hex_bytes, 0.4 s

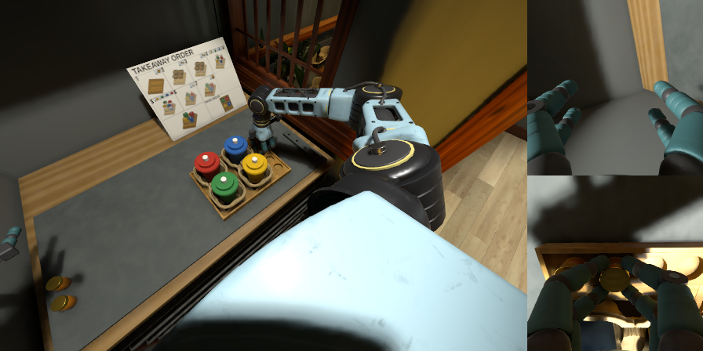R -7 573 504, 0 100 0, 65 0 -76, 12, tips 19 -14 130, 19 14 130, -19 14 131, -19 -15 131. L -542 346 123, -45 30 84, -2 94 -35, 83, tips 19 50 131, 19 -49 131, -19 -50 131, -19 50 131. Base. Head -45 57. Camera 1475, 0 84 54, 100 0 0

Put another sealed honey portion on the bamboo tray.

800800800800800800C407F67C180E80084780E8008428018007C680E800800800800800800419800800800800800800800800800800800800800800800800800
